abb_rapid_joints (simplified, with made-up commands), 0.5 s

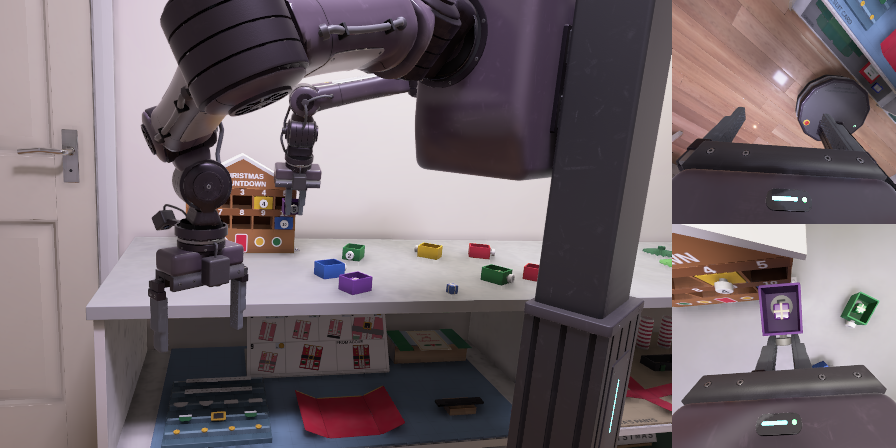R joints 91 12 -108 60 -73 -10 -6, 640 -119 140, 26 -19 -95, -57 -82 0, 20. L joints -52 73 29 124 -75 -22 110, 271 389 71, 0 0 -100, 0 -100 0, 110. Torso joints 767. Base. Camera -323 771 372, 66 -72 -20, -73 -68 6
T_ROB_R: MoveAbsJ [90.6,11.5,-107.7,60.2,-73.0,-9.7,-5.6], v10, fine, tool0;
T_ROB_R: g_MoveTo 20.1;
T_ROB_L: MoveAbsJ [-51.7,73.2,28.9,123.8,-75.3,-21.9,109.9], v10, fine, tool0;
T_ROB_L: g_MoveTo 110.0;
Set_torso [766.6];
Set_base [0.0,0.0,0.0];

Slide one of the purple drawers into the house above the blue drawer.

T_ROB_R: MoveAbsJ [90.1,8.3,-107.5,54.7,-72.9,-8.9,-7.7], v50, fine, tool0;
T_ROB_R: g_MoveTo 12.2;
T_ROB_L: MoveAbsJ [-51.7,73.2,28.9,123.9,-75.4,-21.8,109.9], v10, fine, tool0;
Set_base [-0.1,0.0,0.0];
